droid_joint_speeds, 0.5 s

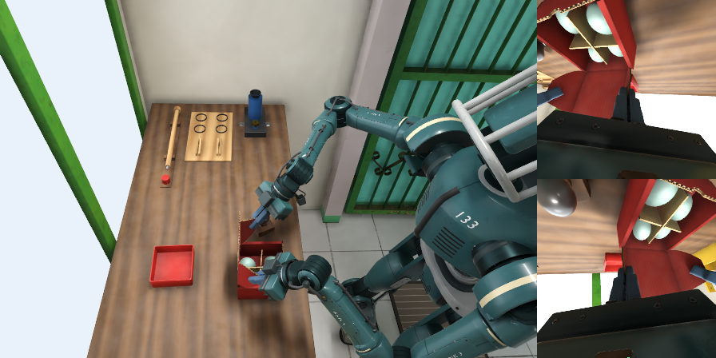R joints 68 53 -77 113 47 -57 43, 544 -166 976, 63 26 -73, -40 92 -2, 2. L joints 38 9 -37 100 24 -81 12, 557 5 974, 58 -37 -72, 54 84 1, 2. Torso joints 429. Base. Camera 627 462 1878, -12 -66 -74, -99 13 5

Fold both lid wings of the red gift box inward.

[-0.03, -0.34, -0.01, 0.06, -0.50, -0.68, 0.90, 1.00, -0.04, -0.28, -0.16, -0.03, -0.72, -0.26, 0.69, 1.00, 0.000, 0.000, 0.000, 0.000]
